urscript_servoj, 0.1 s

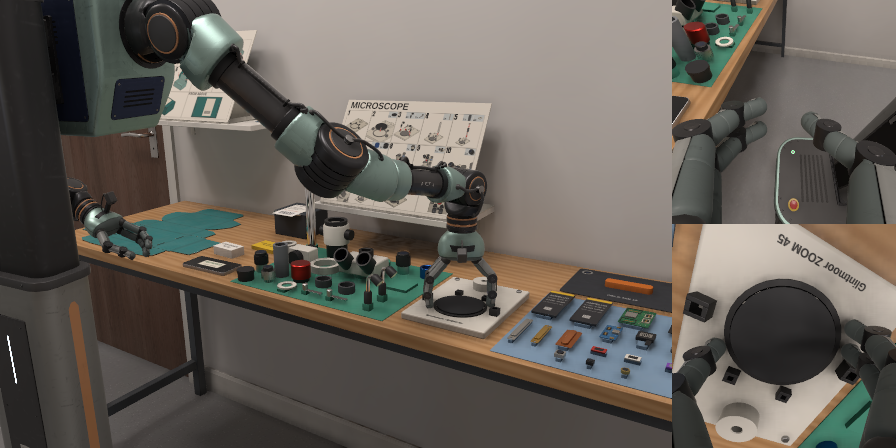R joints 10 45 58 45 -79 -135, 407 -603 30, -2 0 -100, -38 92 1, 104, tips 0 -61 145, 12 60 146, -12 60 146. L joints -36 17 115 77 -78 -7, 217 91 102, 0 -88 -47, -100 0 0, 30, tips 0 24 145, 12 -23 146, -12 -23 146. Torso joints 803. Base. Camera -751 -976 532, 84 47 -27, 48 -87 -3
servoj([0.1769, 0.7902, 1.0159, 0.7886, -1.3713, -2.3543]) # right
rq_move(44) # right
set_thumb([0.000, -0.061, 0.145]) # right
set_index([0.012, 0.060, 0.146]) # right
set_middle([-0.012, 0.060, 0.146]) # right
servoj([-0.6287, 0.2906, 2.0087, 1.3475, -1.3633, -0.1275]) # left
rq_move(195) # left
set_thumb([0.000, 0.024, 0.145]) # left
set_index([0.012, -0.023, 0.146]) # left
set_middle([-0.012, -0.023, 0.146]) # left
set_torso([0.803])
set_base([0.000, 0.000, 0.0000])

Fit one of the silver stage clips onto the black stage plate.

servoj([0.1854, 0.7891, 1.0022, 0.7862, -1.3687, -2.3630]) # right
rq_move(45) # right
set_index([0.012, -0.023, 0.147]) # left
set_middle([-0.012, -0.023, 0.147]) # left
set_base([0.000, 0.000, -0.0001])
